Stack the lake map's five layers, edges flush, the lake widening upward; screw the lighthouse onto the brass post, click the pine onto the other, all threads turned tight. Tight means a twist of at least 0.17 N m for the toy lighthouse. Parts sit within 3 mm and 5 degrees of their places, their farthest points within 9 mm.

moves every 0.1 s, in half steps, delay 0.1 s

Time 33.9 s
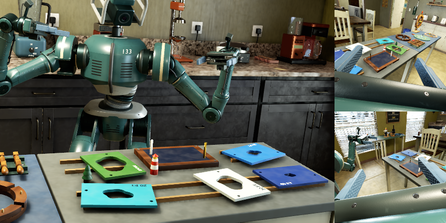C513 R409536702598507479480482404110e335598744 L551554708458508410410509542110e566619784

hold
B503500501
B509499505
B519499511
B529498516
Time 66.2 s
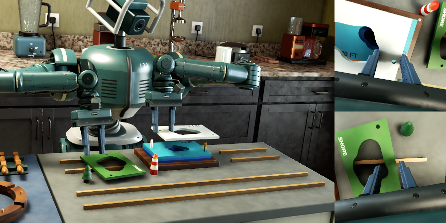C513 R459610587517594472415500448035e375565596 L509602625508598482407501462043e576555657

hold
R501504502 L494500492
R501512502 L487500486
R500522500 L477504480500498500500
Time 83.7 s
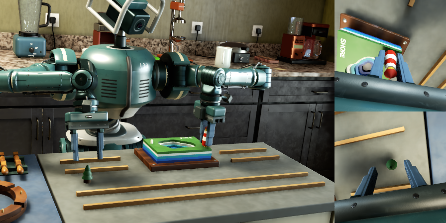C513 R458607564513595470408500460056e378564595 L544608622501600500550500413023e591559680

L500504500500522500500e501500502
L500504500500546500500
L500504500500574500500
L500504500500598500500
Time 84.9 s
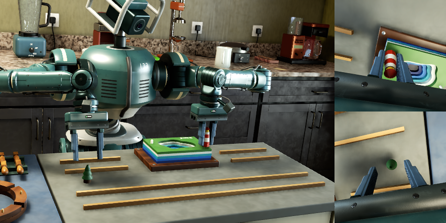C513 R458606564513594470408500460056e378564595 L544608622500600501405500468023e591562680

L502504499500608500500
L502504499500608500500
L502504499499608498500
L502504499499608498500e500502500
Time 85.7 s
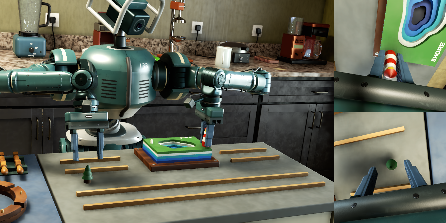C513 R458606564513594470408500460056e378564595 L544608622501600501474499597023e591563679

L502504499500610500500e501498502
L502504499500610500500
L502502499500608500500
L502502499500608500500
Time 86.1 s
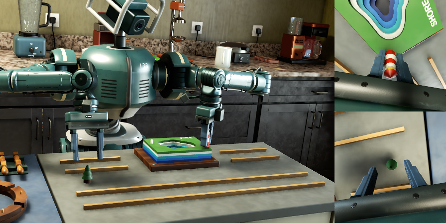C513 R458606564513594470408500460056e378564595 L544608622501600501553499585023e591564679

L502502499500608500500
L502502499500608500500
L502502499500608500500e501498502
L502502499500604500500
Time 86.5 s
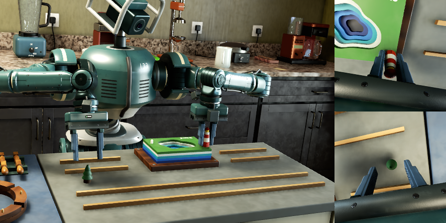C513 R458606564513594470408500460056e378564595 L544608622501600501598499519023e591566679

L502502499500584500500
L502502499500560500500
L502502499500532500500
L502502499500510500500
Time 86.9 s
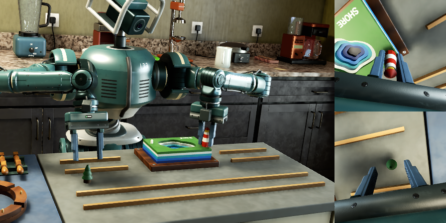C513 R458606564513594470408500460056e378564595 L544608622501600501590499456023e591566679

hold
hold
L502502499500476500510
L502502499500450500509
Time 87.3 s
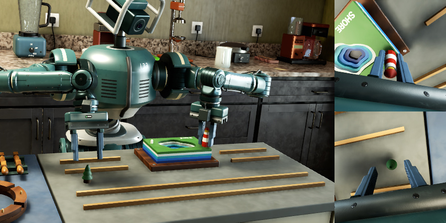C513 R458606564513594470408500460056e378564595 L544608622501600501589499454025e591566679

L500502500500424500500
L500500500500404500500
L500500500498394501500
L500500500498392501500e498490501
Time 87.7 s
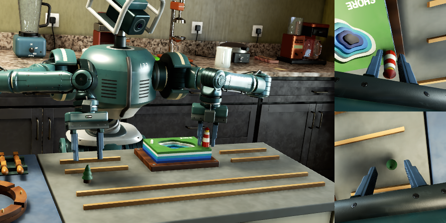C513 R458607564513595470408500460056e378564595 L544609622501600501599499514032e591566679

L500500500500392500500
L500498500500394500500
L500500500500394500500
L500500500500392500500
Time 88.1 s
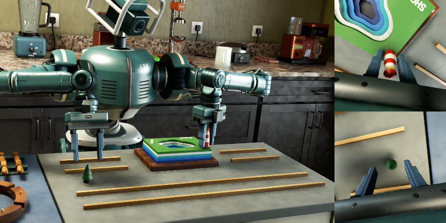C513 R458607564513595470408500460056e378565595 L544609622501600500565499576032e591564679

L500500500500392500500
L500500500500392500500e501492502
L500500500500394500500
L500500500498392501500
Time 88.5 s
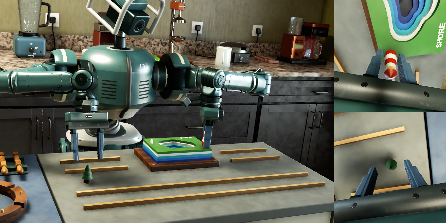C513 R458606564513595470408500460056e378564595 L544609622501600501489499599032e591564679

L500500500498392501500
L500500500500394500500e502492504
L500500500500394500500
L500500500500392500500
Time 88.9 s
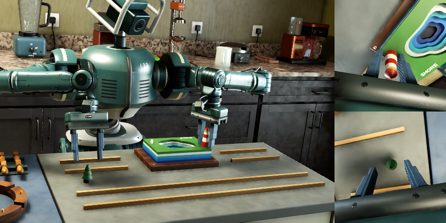C513 R458606564513594470408500460056e378564595 L544609622501600500420501560032e591563680

L498500501500392500500
L500500500500392500500
L500500500500394500500e502492504
L500500500500394500500
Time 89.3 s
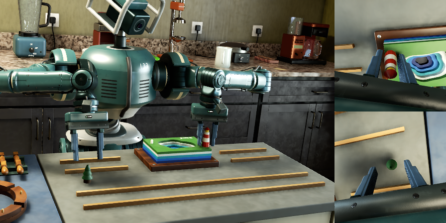C513 R458607564513594470408500460056e378564595 L544609622501600501402501482032e591562680

L500500500500392500500
L500500500500392500500
L500500500500392500500
L500500500500392500500e498488501
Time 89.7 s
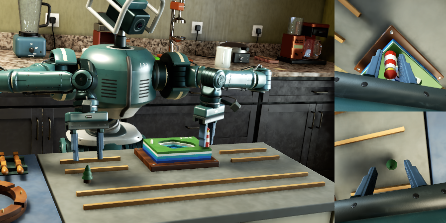C513 R458607564513594470408500460056e378564595 L544609622501600501446501416032e591561680

L500500500500394500500
L500500500500398500500
L500500500500416500500
L500500500500438500494
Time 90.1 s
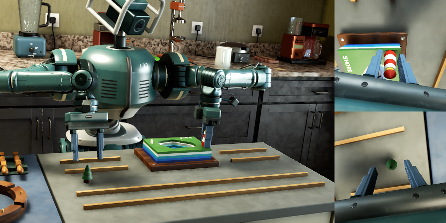C513 R458607564513595470408500460056e378564595 L544609622501600501531500405032e591559680

L500500500500468500500
L500500500500496500494
L500500500500524500494
L499500498500548500494
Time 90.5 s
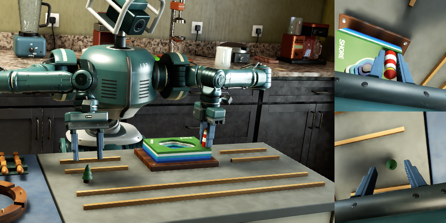C513 R458606564513594470408500460056e378564595 L544609622501600501549500413023e591559680

L499500498500574500500
L500500500500596500494e500500500
L500500500500606500500
L500500500500608500500
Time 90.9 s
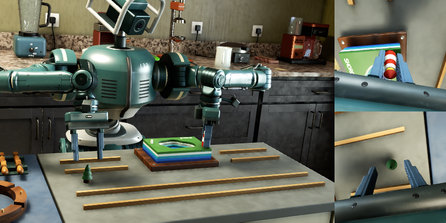C513 R458606564513594470408500460056e378564595 L544609622501600501498501400022e591559680

L500500500500608500500
L500500500500608500500
L500500500500608500500e500500500
L500500500500608500500
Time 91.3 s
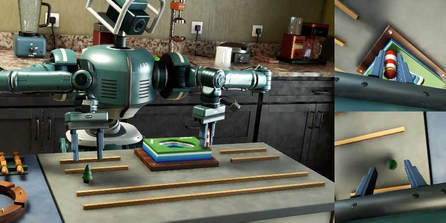C513 R458607564513595470408500460056e378564595 L544609622501600500419501442022e591561680

L500500500500606500500
L500500500500606500500
L501500502500608500500
L503500501500608500500e501502502
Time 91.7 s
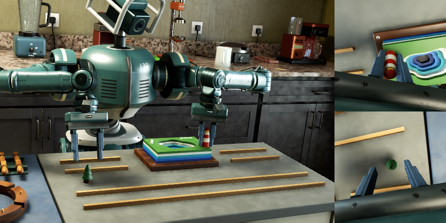C513 R458607564513594470408500460056e378564595 L544609622501600500402501520022e591563680

L503500501500608500500
L503500501500606500500
L503498501500606500500
L503498501500608500500
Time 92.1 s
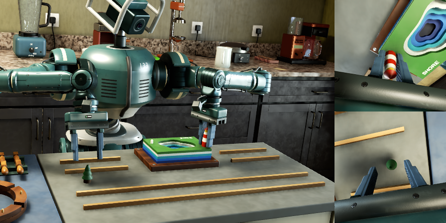C513 R458607564513594470408500460056e378564595 L544609622501600500439500579022e591563679

L503498501499608498500e501500502
L502498499500606500500
L502498499500606500500
L502498499499608498500
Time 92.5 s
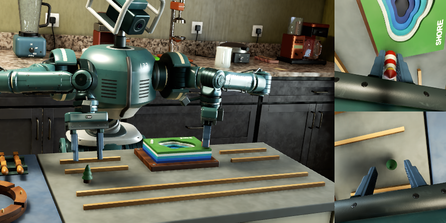C513 R458607564513595470408500460056e378564595 L544609622501600501517499599022e591564679

L504498498499608498500e501498502
L504498498500608500500
L504498498500608500500
L502498499500608500500
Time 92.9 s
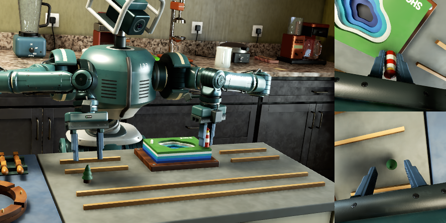C513 R458607564513595470408500460056e378564595 L544609622501600501584499555022e591565679

L502498499500606500500
L502498499500602500500e500500500
L502498499500584500500
L502498499500562500500
